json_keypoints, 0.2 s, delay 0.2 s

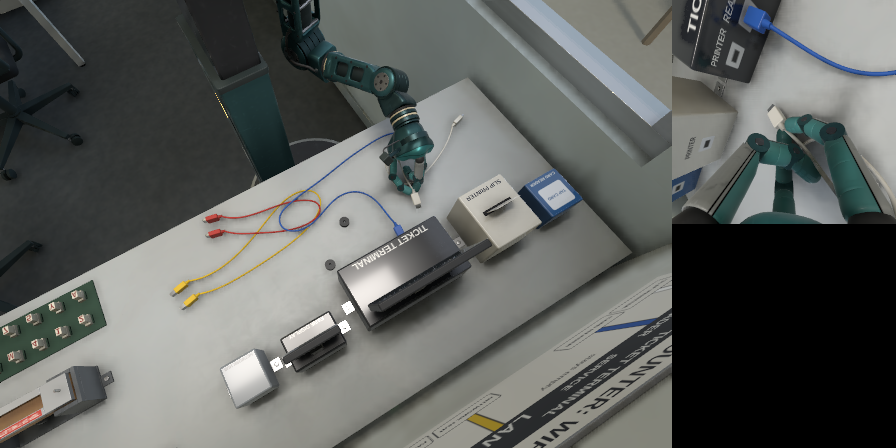R 120 -406 21, -15 -56 -82, 7 82 -57, 14, tips 0 29 104, 9 5 150, -7 4 150. Base. Camera -203 -677 798, 15 34 -93, 87 -50 -5
{"arm": {"points": [138.7, -339.5, 118.8, 119.3, -420.5, 30.7, 121.5, -392.4, 11.1], "thumb": [0.0, 28.9, 104.0], "index": [8.6, 5.0, 150.3], "middle": [-6.5, 3.8, 149.7]}, "base": [0.0, 0.0, 0.000]}

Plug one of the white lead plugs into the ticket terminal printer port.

{"arm": {"points": [138.6, -339.4, 119.1, 118.7, -425.5, 34.6, 121.8, -387.0, 7.7], "thumb": [0.0, 29.0, 106.2], "index": [17.3, 9.9, 148.7], "middle": [-16.1, 8.9, 148.7]}, "base": [-0.1, 0.0, 0.000]}
